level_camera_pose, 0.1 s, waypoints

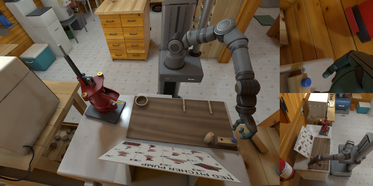R 387 612 233, -24 97 -8, 36 1 -93, 18, tips 13 18 104, 13 61 105, 5 37 62. Base. Camera 722, -7 78 63, 100 9 0
R597653308476597492536501407018t500500500i500500500m500500500 B500500500

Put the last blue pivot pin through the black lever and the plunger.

R598655306476597491537500407018m500500499
